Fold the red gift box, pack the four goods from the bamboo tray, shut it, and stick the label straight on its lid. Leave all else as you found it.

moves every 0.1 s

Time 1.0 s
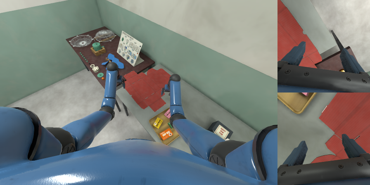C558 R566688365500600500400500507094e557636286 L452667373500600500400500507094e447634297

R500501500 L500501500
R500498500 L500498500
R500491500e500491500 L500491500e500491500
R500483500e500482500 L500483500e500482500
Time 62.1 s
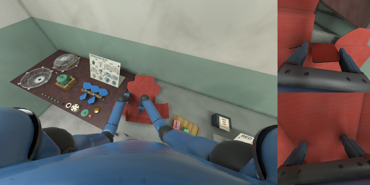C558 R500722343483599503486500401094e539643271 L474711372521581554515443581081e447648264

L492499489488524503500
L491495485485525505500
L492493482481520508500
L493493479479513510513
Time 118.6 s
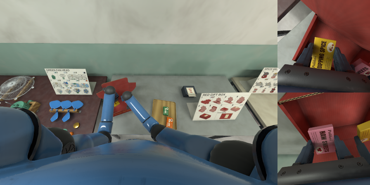C558 R467692359484588544406501465054e527640271 L439693350488598514576500566054e445648263

hold
hold
hold
R499515500 L500516502499500500500
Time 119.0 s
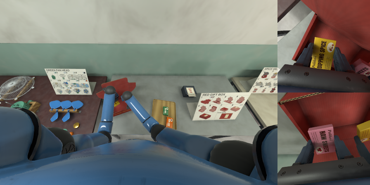C558 R467692360484588544406500465054e527640271 L439693351488598514575500566054e444647263

R500529500 L501530503499501499500
R501537501500499501500 L501538502
R500539501 L500540500500500500500
R500536500 L500537499
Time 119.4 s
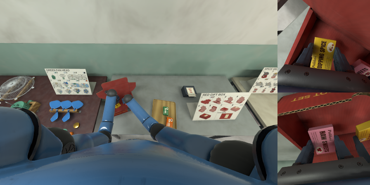C558 R467704360483588544407500464054e526639273 L439706351489599513576500565054e445647264

R500530499 L500532500
R500523499 L500525500
R500518499 L500519499
R500514499 L500510499
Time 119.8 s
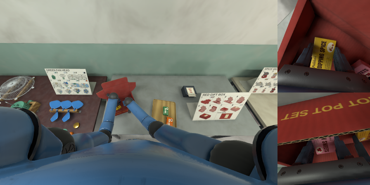C558 R467717360483588544407500464054e524637276 L439719352489598513576500565054e445647265

R501512500500500500515 L500508498499500500515
R501512499
R501511499
hold
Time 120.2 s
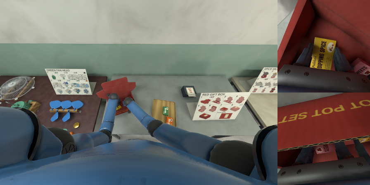C558 R467718361483588544407500464054e522636278 L439719352488598514576500565058e444647266

hold
hold
hold
hold
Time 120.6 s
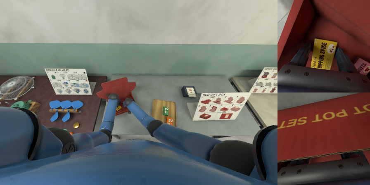C558 R467720359483588544407500464069e523636276 L439721351488599513576501565069e445647265

hold
hold
hold
hold
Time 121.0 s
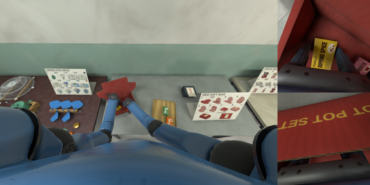C558 R467720360483588544407500464069e523636277 L439721351489599513576501565069e445647265

R500489500 L500489500
R500475499 L501474500
R500460499 L501460500
R500452500 L500452500
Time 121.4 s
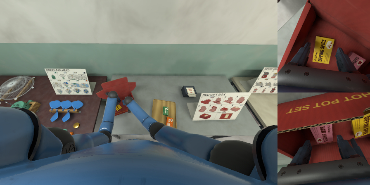C558 R467709359483588544407500464069e526639273 L439710351489599513576500565069e445647264

R500455501 L500456500
R503466500499501499505 L499467500
R519483496495503497500 L499483501
R538496492491506496500
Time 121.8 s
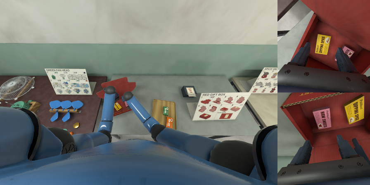C558 R471694359485590542406500466069e528640271 L439695351489599513576500565069e445647265

R554502489488509496500
R562503488488510496500
R564504487491510497500
R564504487494511499500
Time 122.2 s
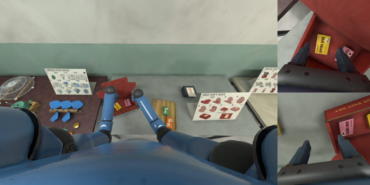C558 R493694354494595529403501478074e537644267 L439695351489599513576500565069e445647265

R564505486496511500500
R563505486497511501500
R562506486499511501500
R563506486500510500500
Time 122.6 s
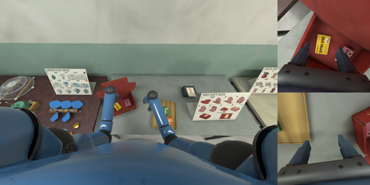C558 R524696347497597525400498496074e547647257 L439695351489599513576500565069e445647265

R563506486500510500500
R562507485500510500500
R560507484498510499500
R556506484496510498500
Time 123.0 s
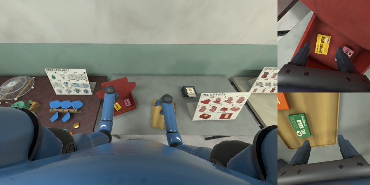C558 R551698341500597524401498510074e552649247 L439695351489599513576500565069e444647265

R546505488495508499500
R534505490495506499500
R519503495
R506501498499501499500
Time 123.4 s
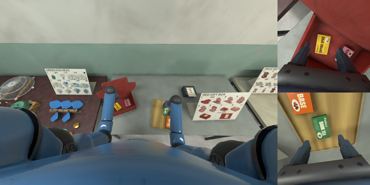C558 R565699336503598518402499519074e553649247 L439695351489599513576501565069e445647265

hold
R500501500
hold
hold
hold
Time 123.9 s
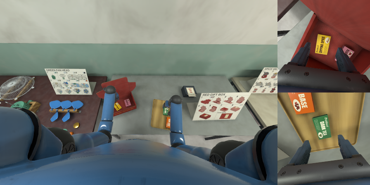C558 R566699336503598517402500519074e553649247 L439695351488599513576501565069e445647265

R500501501
hold
hold
hold
R501523498
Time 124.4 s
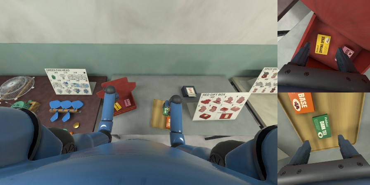C558 R566699337503598517402500519074e553649248 L439695351489599513576501565069e445647265

R501544497499501500500
R501546499
R501536502
R501524501
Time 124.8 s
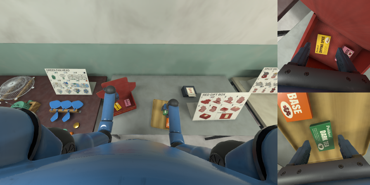C558 R566715336503599516402500520074e553648249 L439695351488599513576501565069e445647265

R500514500501500500460
R500506500501500500460
R500502499500500500460
R500501500500500500460
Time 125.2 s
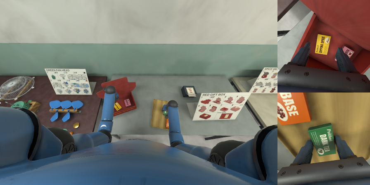C558 R566720337503599517402500520054e553648249 L439695351489599513576501565069e445647265

R500501500500500500460
R500501500500500500490
R500501500500500500490
R500501500500500500490
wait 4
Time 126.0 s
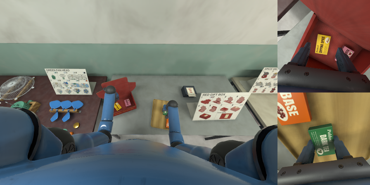C558 R566720337503599517402500520051e553648249 L439695351489599513576501565069e445647265

R500494500
R500486500
R499475498
R499466497
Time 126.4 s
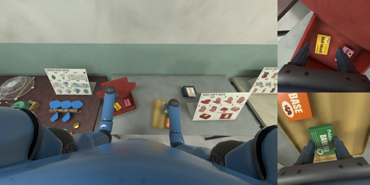C558 R566714336503599517402500520051e553649247 L439695351488599513576501565069e445647265

R499461496
R496463497500499500500 L500500499
R481476502501497500500 L497499496501499499500
R464489508501494500500 L493499493503497499500
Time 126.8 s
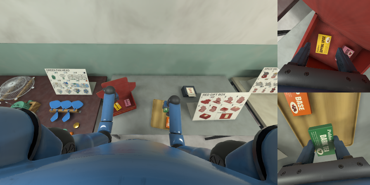C558 R560698336503598518401500517051e552649246 L438694350489598514575499566069e444647264

R450493512502492500500 L490498491504496499500
R441492513502491501500 L488498489504496498500
R438491513501491501500 L487497488504496498500
R438491513500490501500 L488497488504495499500
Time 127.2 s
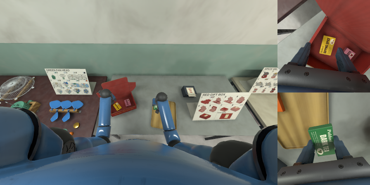C558 R535694342501598520400500504051e550648251 L433693346490598519571493571069e444648257

R438491513499490501500 L488497488504495499500
R438490514499490500500 L488497489504496499500
R438489515499490500500 L488497489504496499500
R438489515500490500500 L488497488504495498500
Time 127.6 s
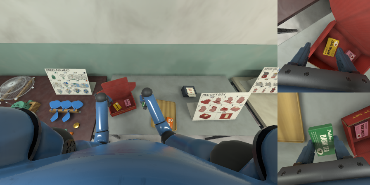C558 R508689348498598519401501489051e542645263 L427691340491597525565487575069e444649249

R438491515501490500500 L488497488504495498500
R438495516503490500500 L488497488504495499500
R439502518505489501500 L488497488504495499500
R441508519507489503500 L488497489505496499500
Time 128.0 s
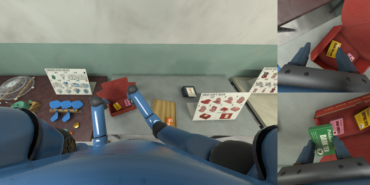C558 R481689355495597523404502473051e530639275 L422689335491595530559481578069e446649242

R451514516509491504500 L490498490504497499500
R465516512509493505500 L493498492502497499500
R482511507 L497499496501498500500
R495505502502499502500
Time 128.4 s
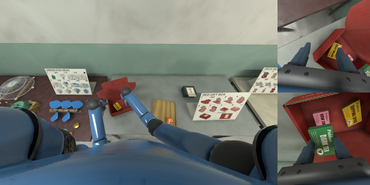C558 R468693360488594531406500465051e523636278 L420688333491594533556477580069e448648238

hold
R501501500
R500503500
R500513500
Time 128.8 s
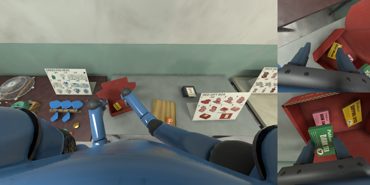C558 R468694359488594532406500465051e523636277 L419688333491594533556478580069e447648238

R499523500
R500531500500499500500
R500533500 L500501500
R500530500
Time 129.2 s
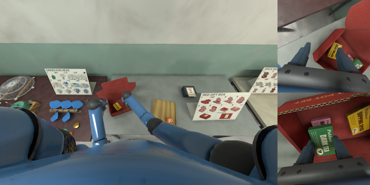C558 R467708360488594531407500464051e522635279 L419688333491594533556478580069e447648238

R500525499
R500522499
R500518500501500500515
R500510500
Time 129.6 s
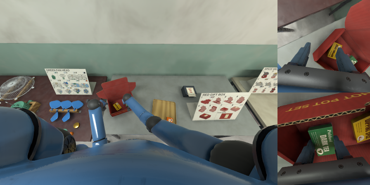C558 R467715360488594532407500464052e520632282 L419688333491594533556478580069e447648238

R501506499
hold
hold
R500501500
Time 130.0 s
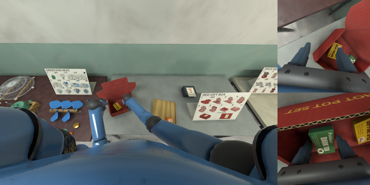C558 R468717359488594532407500464066e520632282 L419688333491594533556478580069e447648238

hold
hold
hold
R500489500
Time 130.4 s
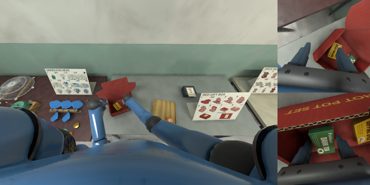C558 R468716359488594532407500464066e520632282 L419688333491594533556478580069e447648238

R500475500
R500461500
R500452500
R500462500
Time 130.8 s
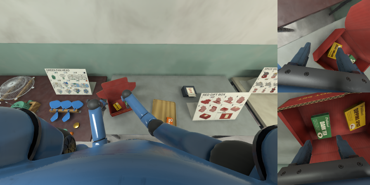C558 R467700359488594532407500464066e523636278 L419688333491594533556478580069e447648238

R503478499499501499514
R516492492495503498500
R532499485491506497500
R544502479490508496500
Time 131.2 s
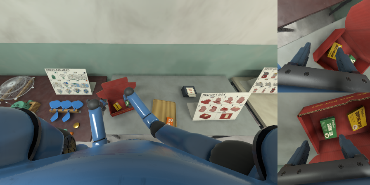C558 R477694355492597525404500470080e527638276 L420688333491594533556478580069e448648238

R551502475489509496500
R553502474489510497500
R552502474491510498500
R552502473493509499500
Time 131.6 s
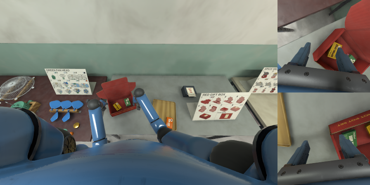C558 R500694344498599511401500484080e537643268 L419688333491594533556478580069e447648238

R552503473494510500500
R551504474496510501500
R551504474498509500500
R551505474499509500500
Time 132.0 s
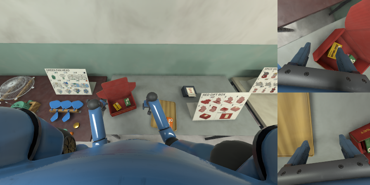C558 R522695332498600507400498498080e547648255 L419688333491594533556478580069e447648238

R550505474499510500500
R550505473500510500500
R551506474500509500500
R551506474499509499500
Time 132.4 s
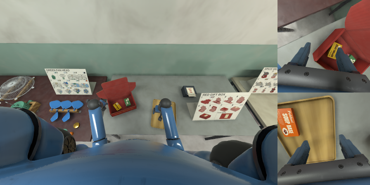C558 R544697321498600507401497513080e552649239 L419688333491594533556478580069e447648238

R550506474498509498500
R549506474497508498500
R546506476497508499500
R538505481496506499500
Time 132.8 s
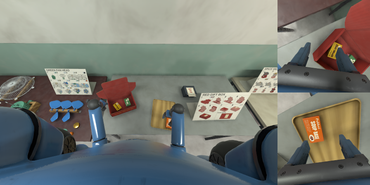C558 R565699310499600503403499525080e550648230 L419688333491594533556478580069e447648238

R528504486496504499500
R515502492
R505502497499501499500
hold
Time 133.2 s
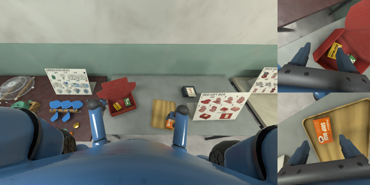C558 R570699307500600500404500528080e549648230 L419688333491594533556478580069e447648238

hold
R500523500
R500545500
R500546499
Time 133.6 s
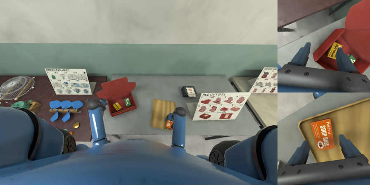C558 R570711307500600499404500528080e549648230 L419688333491594533556478580069e447648238

R500536500
R500525500
R500514500501500500460
R500506500500500500460
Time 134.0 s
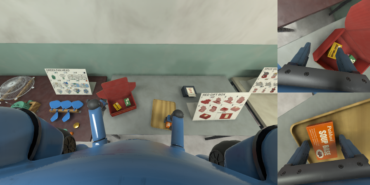C558 R570721307500600500404500528080e549648231 L419688333491594533556478580069e447648238

R500502500500500500460
R500501500
R500501500500500500460
R500501500500500500490
R500501500500500500490
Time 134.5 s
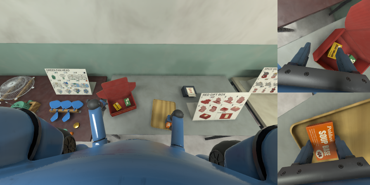C558 R570721307500600500404500528057e549648231 L419688333491594533556478580069e447648238

R500501500500500500490
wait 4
R500494500
R500486500
R500475500
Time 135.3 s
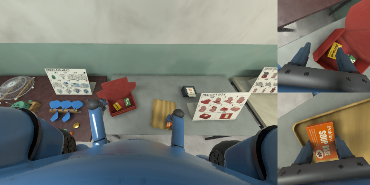C558 R570716307500600500404500528057e549648230 L419688333491594533556478580069e447648238

R500465499
R500461499
R497464501500499500500 L499501499
R484475508502496501500 L494502497499498499500
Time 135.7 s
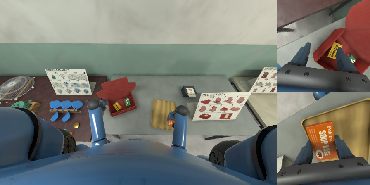C558 R569700307500600501403500526057e549648230 L419688332491594533556478580069e447648238

R468488515504492501500 L490502494498496498500
R455494521504489502500 L486503492497495498500
R448494523503487503500 L483503490496494498500
R445493524501487503500 L482503490496493498500
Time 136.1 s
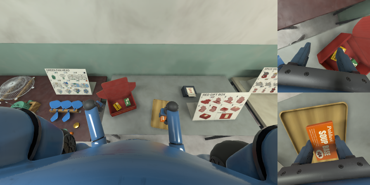C558 R549696316497600505400497509057e552649233 L413689329492596527548480585069e448648240

R444494524498487502500 L482502490496493498500
R445494523497487502500 L483503490496493498500
R445494523496487501500 L483503490496493498500
R445493522496487501500 L482503490496494498500
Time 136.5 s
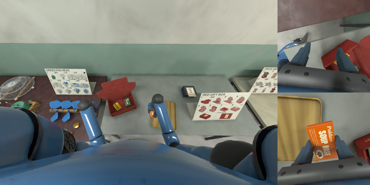C558 R528693325496600500400496492057e550648248 L406689325492597522540483590069e447649243

R445492522497487500500 L483503489496494498500
R445492521500487500500 L483503489496493498500
R445492520501486500500 L483502490496493498500
R444492520503486500500 L483502490496494498500
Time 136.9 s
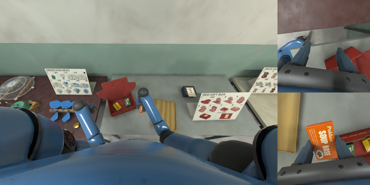C558 R500689335497600498405497469057e540645264 L397690320494599514529488595069e445649246

R443493519506487501500 L483502489496494498500
R442495518509487503500 L483503489496493498500
R441497517511487505500 L483502490496493498500
R440499515513488506500 L484502489496494498500
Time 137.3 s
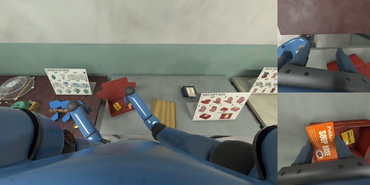C558 R475687343492599511413498451057e528640273 L390691315496600508519493598069e443649250

R440501514515489508500 L483502489496494498500
R439504513516489509500 L483503489496493498500
R440506512515490510500 L484502490496493498500
R449507509513492510500 L487502492497495498500
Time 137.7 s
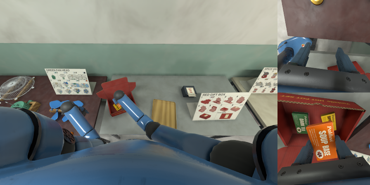C558 R448689348477593530421500438057e519636274 L383692310499600502509498600069e439648253

R462506507511494509500 L489502494498496499500
R479503504 L494501496498498499500
R494501501502499502500
hold
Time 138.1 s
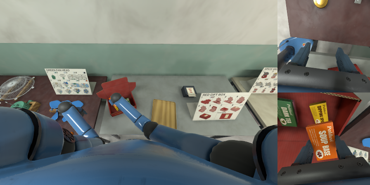C558 R440690349470589535424500435057e516634274 L380692309501600500506500600069e437648255

hold
hold
hold
R500513501
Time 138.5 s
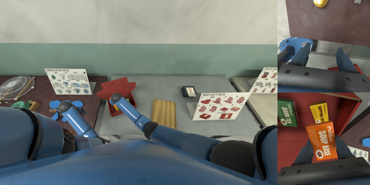C558 R440691349470588535424500435057e516635274 L380692309501600500506500600069e437648255

R500525502501501500500
R500532501
R500534500
R500531500
